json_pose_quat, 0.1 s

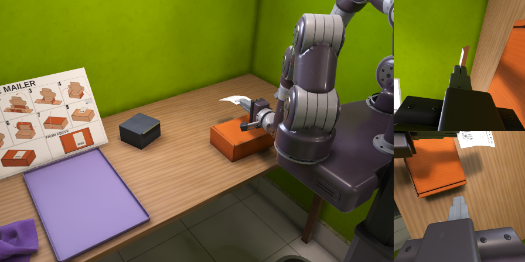R 453 -157 170, 36 38 -85, 93 -16 32, 0. L 490 -12 162, 99 -12 -6, -6 1 -100, 0. Base. Camera -339 771 790, 68 -47 -56, -55 -83 2
{"right": {"position": [0.453, -0.157, 0.170], "rotation": [0.020, -0.710, -0.650, -0.271], "gripper": 0.000}, "left": {"position": [0.490, -0.012, 0.162], "rotation": [0.456, -0.482, 0.547, -0.511], "gripper": 0.000}, "base": [0.000, 0.000, 0.000]}

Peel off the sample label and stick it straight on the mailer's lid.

{"right": {"position": [0.453, -0.156, 0.170]}, "left": {"position": [0.490, -0.017, 0.161], "rotation": [0.453, -0.477, 0.551, -0.514]}}
